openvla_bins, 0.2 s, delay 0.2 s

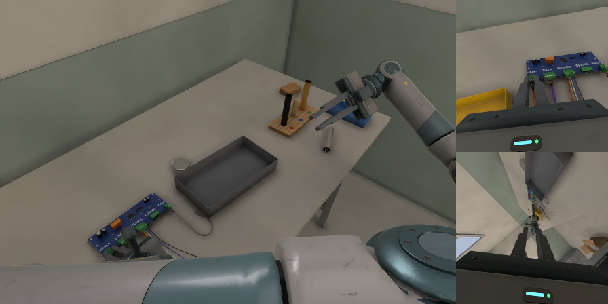R 246 -84 863, -83 52 -19, 52 85 6, 23. L -290 256 786, -63 9 78, 65 -50 58, 14. Camera 759, 3 -74 -67

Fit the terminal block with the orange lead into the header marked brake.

128 128 128 128 128 128 46 126 127 130 128 128 128 0
